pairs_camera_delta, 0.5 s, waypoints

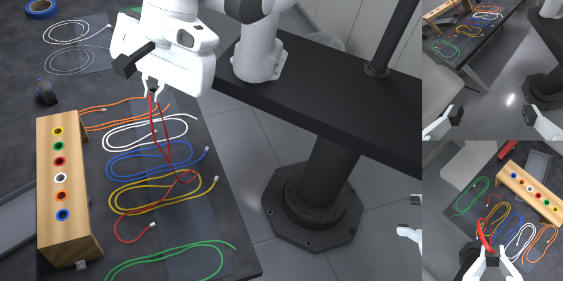R -104 -86 658, -25 85 47, -84 -43 33, 0. L 390 145 707, -71 4 70, 59 -50 63, 80. Camera 1579, 1 -61 -79

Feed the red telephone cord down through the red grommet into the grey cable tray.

R: position x=-98 y=-39 z=-14 rotation rx=+0.0 ry=-5.5 rz=-6.5 | L: position x=+0 y=+0 z=+0
